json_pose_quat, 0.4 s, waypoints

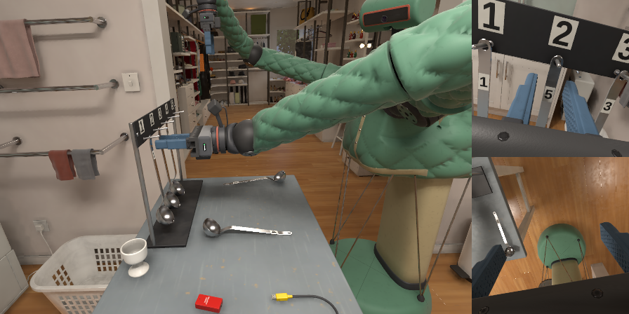R 740 -43 444, 0 0 -100, 0 -100 0, 110. L 824 430 229, 100 2 0, 2 -100 0, 31. Camera 636 1017 405, 2 -94 -35, -100 -1 -4
{"right": {"position": [0.740, -0.043, 0.444], "rotation": [0.001, 1.000, 0.000, -0.001], "gripper": 0.110}, "left": {"position": [0.824, 0.430, 0.229], "rotation": [0.009, -0.708, -0.006, -0.706], "gripper": 0.031}}

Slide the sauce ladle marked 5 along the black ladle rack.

{"right": {"position": [0.739, -0.044, 0.445], "rotation": [0.001, 1.000, 0.000, 0.000]}, "left": {"position": [0.830, 0.430, 0.230]}}
